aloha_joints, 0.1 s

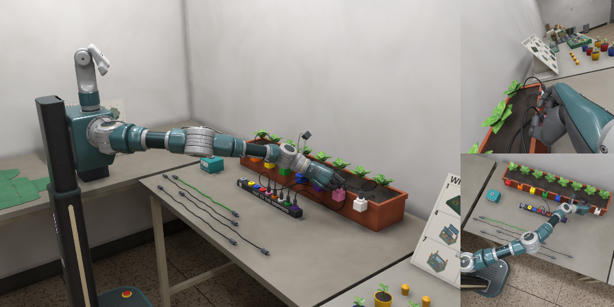R joints 95 54 -123 43 -136 34 -27, 718 -669 149, 83 -15 -54, -17 -98 0, 7, tips 17 31 107, 18 62 108, 7 43 74, -9 40 66, -21 39 59. Torso joints 627. Base. Camera -434 -1708 836, 51 78 -35, 83 -56 -4
[1.652, 0.945, -2.152, 0.750, -2.381, 0.598, -0.465, 0.07, 0.017, 0.031, 0.107, 0.018, 0.062, 0.108, 0.007, 0.043, 0.074, -0.009, 0.040, 0.066, -0.021, 0.039, 0.059, 0.627, 0.000, 0.000, 0.000]

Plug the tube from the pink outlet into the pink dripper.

[1.653, 0.946, -2.152, 0.750, -2.380, 0.598, -0.468, 0.02, 0.018, 0.033, 0.107, 0.019, 0.057, 0.108, 0.007, 0.043, 0.074, -0.009, 0.040, 0.066, -0.021, 0.039, 0.059, 0.627, 0.000, 0.000, 0.000]
